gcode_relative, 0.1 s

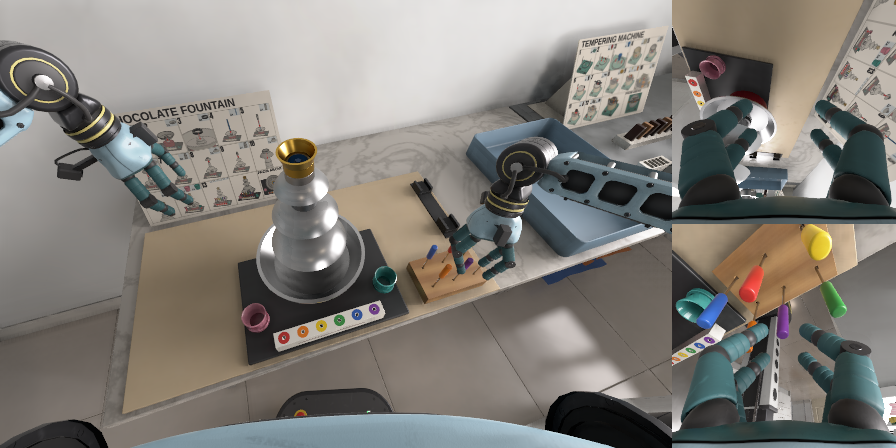R 367 -292 154, -31 9 -95, -27 -96 -1, 31, tips 19 -24 131, 19 24 131, -19 24 131, -19 -24 131. L 483 279 279, 11 -23 -97, 91 42 0, 65, tips 18 40 131, 19 -41 131, -19 -40 131, -19 40 131. Base. Head -3 54. Camera 127 -3 643, 59 -3 -81, -5 -100 0

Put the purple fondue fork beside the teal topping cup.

T1 G91 G1 X0.0 Y0.0 Z0.0 A0.0 B0.0 C0.0 S25.0
